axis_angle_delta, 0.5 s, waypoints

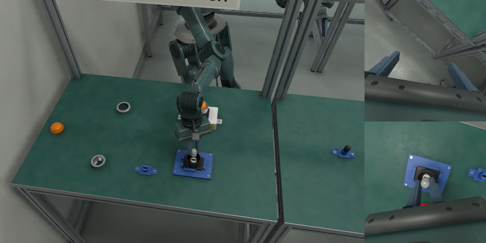R 526 -570 100, 20 -9 -98, -36 -93 1, 19. L 448 237 150, 49 -18 -85, -35 -94 0, 110. Base. Camera 928 -959 943, -48 40 -78, 65 76 -1

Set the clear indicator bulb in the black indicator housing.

right position: -0.1 -0.1 -2.7; rotation: -0.72 0.17 -0.67 0.1; gripper: 1.5
left position: 0.0 0.0 0.0
